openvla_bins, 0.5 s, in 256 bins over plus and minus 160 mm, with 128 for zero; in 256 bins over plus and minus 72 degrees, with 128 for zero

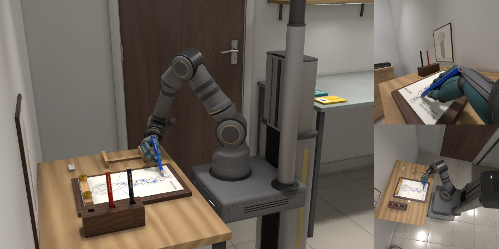R -102 115 1379, 44 72 -54, -73 -6 -68, 3, tips 13 30 105, 18 48 106, 4 42 104. Base. Camera 613, -1 -95 -32

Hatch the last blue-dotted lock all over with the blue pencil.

131 128 125 128 128 128 0 128 128 128 128 128 128 128 128 128 128 128 128
